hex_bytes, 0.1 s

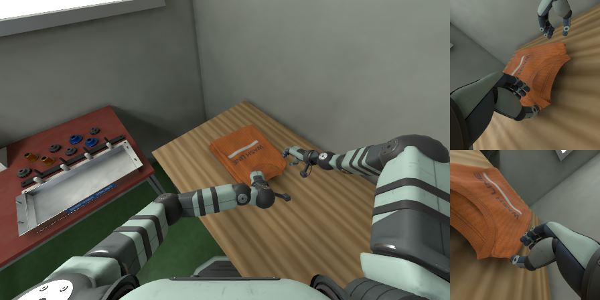R 303 663 455, -11 98 18, -47 -21 86, 32, tips 13 18 104, 17 62 105, 4 63 105, -11 64 102. L 146 662 329, 11 98 15, 7 15 -99, 33, tips 13 -17 104, 18 -62 105, 3 -63 105, -10 -64 102. Base. Head 0 52. Camera 765, 0 79 61, 100 0 0

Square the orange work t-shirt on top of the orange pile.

80384B7D985B7ED8919228008008008008008008008008008008008007FD7827DC7B97ED82A915800800800800800800800800800800800800800800800800800
